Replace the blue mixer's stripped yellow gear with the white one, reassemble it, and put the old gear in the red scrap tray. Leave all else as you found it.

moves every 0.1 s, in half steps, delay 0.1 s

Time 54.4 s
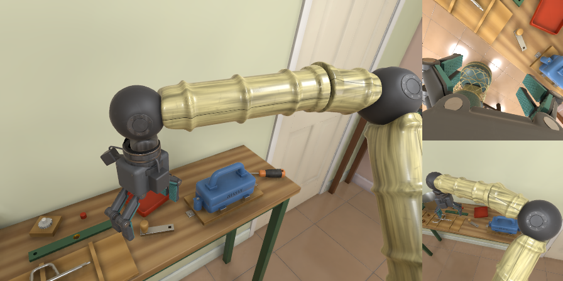C532 R476599344500600500557500582112e593539372

hold
R500496500
R500490500e500490500
R499480498e500478500
R499470498e500468500
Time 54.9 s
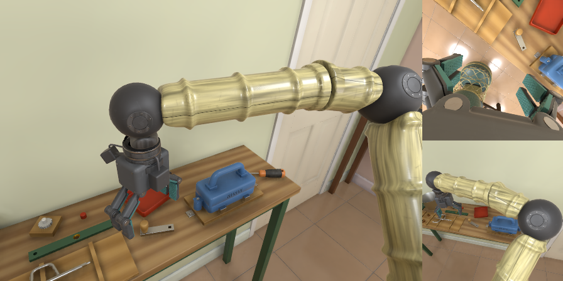C532 R476598344500600500557500582112e593538372

R499462498e500462500
R500452500e500458500
R500444500e501454498
R499450498e501456498
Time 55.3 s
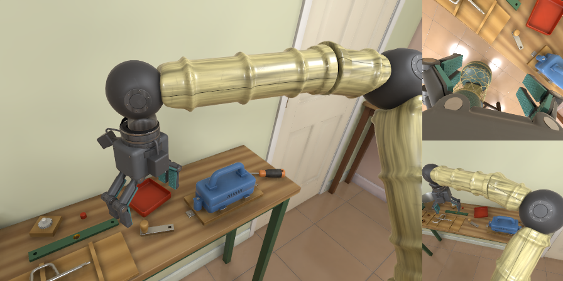C532 R476588344500600500557500582112e593530372

R499460498e499458498
R500462500e500460500
R500458500e500460500
R499460498e500460500
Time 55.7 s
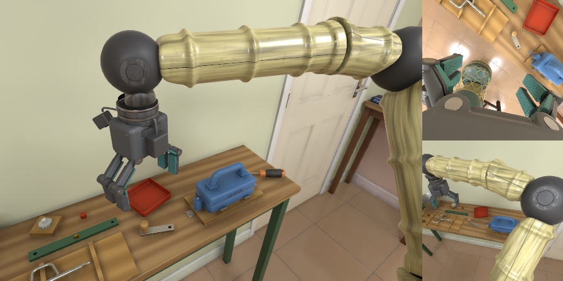C532 R476579344500600500557500582112e593521372

R499462498e500460500
R500460500e500460500
R500460500e500460500
R499460498e500460500
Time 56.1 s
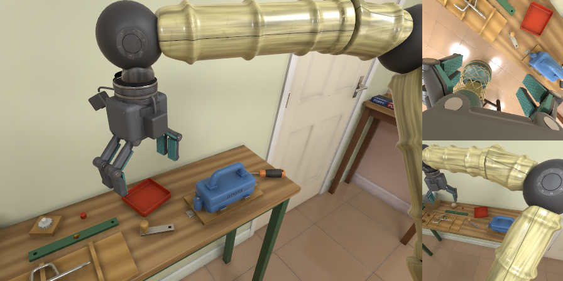C532 R476570344500600500557500582112e593512372

R499462498e500460500
R500460500e500460500
R500460500e501460502
R499458498e500458500
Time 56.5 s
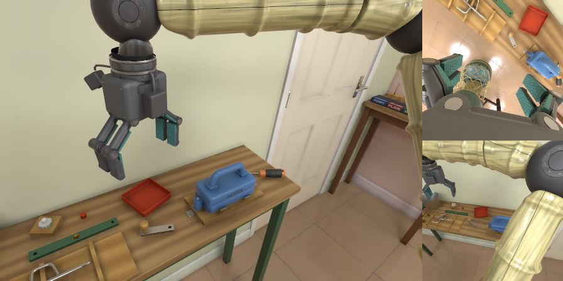C532 R476561344500600500557500582112e593503372

R499458498e500458500
R499458498e500458500
R500460500e501460502
R500460500e500460500
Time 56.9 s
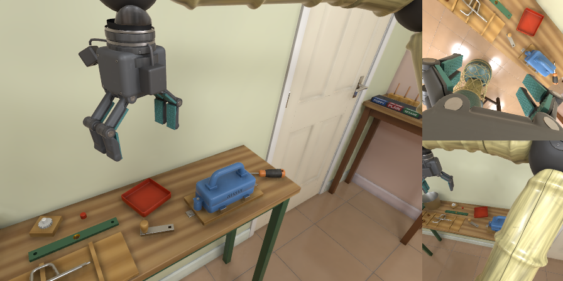C532 R476552344500600500557500582112e593494372

R500460500e500460500
R499462498e500460500
R499468498e499462502
R500478500e499470504
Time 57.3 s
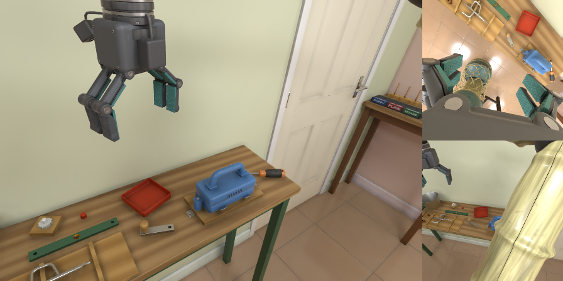C532 R476544344500600500557500582112e593486372

R500488500
hold
hold
B502500496
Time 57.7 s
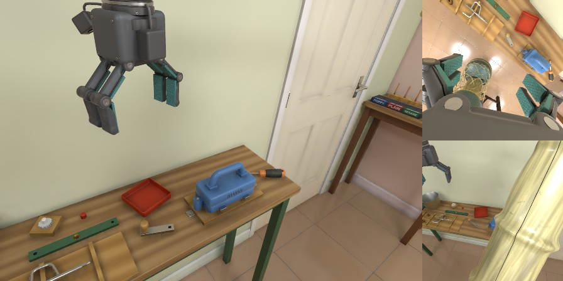C532 R476542344500600500557500582112e593482372

B509500483
B519499465
R500502506 B527499450
B532498442
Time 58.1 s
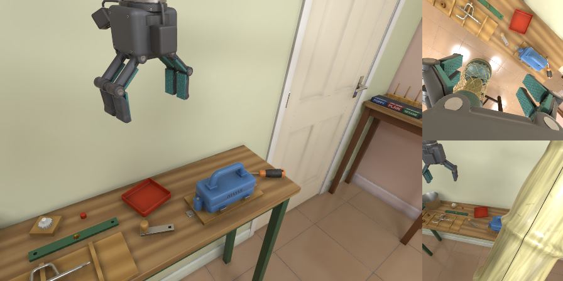C532 R480542355500600501563500578112e597482374

R502500501 B534498437
B533498439
B529499447
B521499461
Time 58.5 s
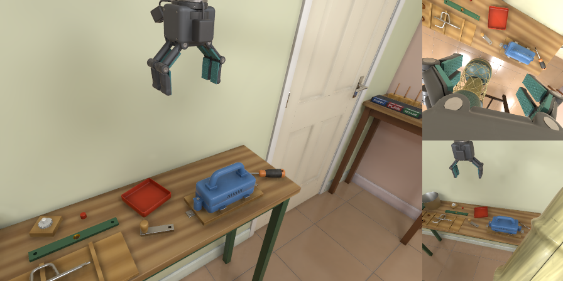C532 R494542382500600500576500565112e613482379

R497498497 B512500478
R498496492
hold
hold
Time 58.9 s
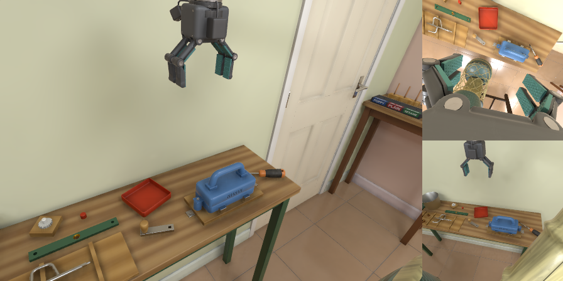C532 R499542389500600500580500561112e619482381

R498500501
hold
hold
hold
